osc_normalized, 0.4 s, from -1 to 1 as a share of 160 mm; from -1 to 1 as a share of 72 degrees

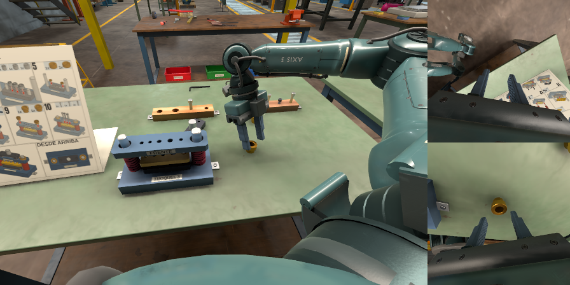R 351 -328 49, -38 -7 -92, 17 -99 0, 49. L 389 360 238, 0 0 -100, 94 34 0, 40. Base. Head -32 43. Camera 100 -44 381, 62 -39 -68, -53 -85 0

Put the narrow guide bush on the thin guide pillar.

[0.027, -0.002, 0.006, 0.072, -0.140, 0.400, 0.11, 0.000, 0.000, 0.000, 0.000, 0.000, 0.000, 0.27, 0.000, 0.000, 0.000, 0.000, 0.000]
